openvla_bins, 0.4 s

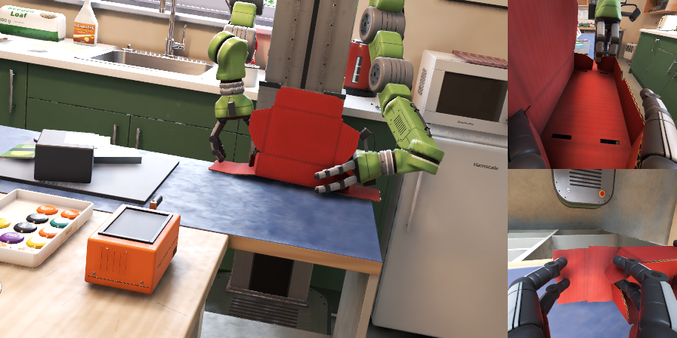R -36 -37 1530, 11 97 22, 99 -8 -11, 67, tips 19 -44 146, 18 38 148, -18 45 146, -18 -44 146. L 153 8 1488, -98 14 16, 11 -28 95, 126, tips 18 78 146, 18 -92 137, -18 -79 141, -18 61 147. Base. Camera 452, 14 -95 -29

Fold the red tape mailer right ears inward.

125 127 129 128 125 126 209 128 128 128 128 131 127 128 128 128 128 128 128 134 128 124 129 125 128 255 128 131 126 128 128 128 128 127 127 128 128 128 128 128 128
